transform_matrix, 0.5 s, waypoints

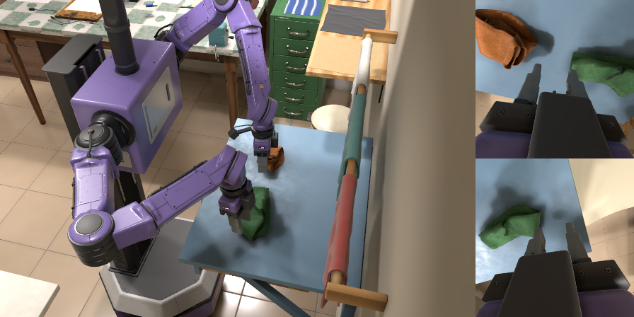R 435 -249 910, 11 -1 -99, -19 -98 -1, 37. L 433 30 860, 2 -1 -100, 16 -99 1, 44. Base. Camera 648 -963 1865, -21 69 -70, 97 26 -3
right matrix: 0.975 -0.194 0.107 0.435 -0.193 -0.981 -0.014 -0.249 0.108 -0.007 -0.994 0.910; gripper: 0.037
left matrix: 0.986 0.163 0.025 0.433 0.163 -0.987 -0.009 0.030 0.023 0.013 -1.000 0.860; gripper: 0.044
base: 0.000 0.000 0.000

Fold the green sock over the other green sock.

right matrix: 0.981 -0.091 0.172 0.429 -0.090 -0.996 -0.014 -0.337 0.172 -0.002 -0.985 0.931; gripper: 0.041
left matrix: 0.985 0.171 0.006 0.431 0.171 -0.984 -0.040 -0.016 -0.001 0.041 -0.999 0.831; gripper: 0.041
